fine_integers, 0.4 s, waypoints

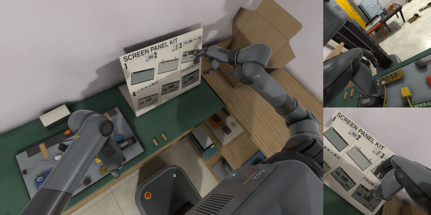R 521 -293 211, 18 12 -98, 97 14 19, 42, tips 16 18 124, 26 76 124, 6 76 125, -13 41 66. L 377 210 73, -3 -4 -100, 98 19 -3, 17, tips 17 -23 108, 26 -69 109, 6 -44 75, -13 -40 67. Base. Camera 280 196 733, 27 -38 -89, -54 -82 18
52088,-29314,21053,19986,23288,3247,4186,1637,1774,12387,2621,7624,12449,560,7595,12488,-1316,4073,6627,37711,20964,7295,19985,24191,-712,1655,1699,-2343,10763,2599,-6904,10869,560,-4394,7473,-1311,-4027,6668,0,0,0

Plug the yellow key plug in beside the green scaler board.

51993,-28517,20936,19796,23301,3275,4135,1640,1775,12391,2608,7572,12527,560,7552,12475,-1337,4083,6578,37879,21136,7338,19448,24637,-736,1483,1699,-2543,10763,2599,-6704,10869,560,-4397,7488,-1315,-4027,6679,-3,1,0
